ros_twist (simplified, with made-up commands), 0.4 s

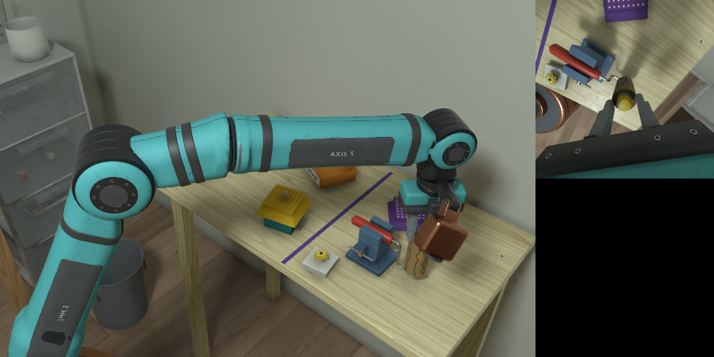R 803 -312 139, 0 0 -100, 86 -51 0, 38. Camera 120 -799 902, 43 65 -62, 83 -56 -1

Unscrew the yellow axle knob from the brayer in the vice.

twist: {linear: {x: -0.001, y: 0.003, z: 0.000}, angular: {x: 0.00, y: 0.00, z: 0.00}}
gripper: {position: 0.038}
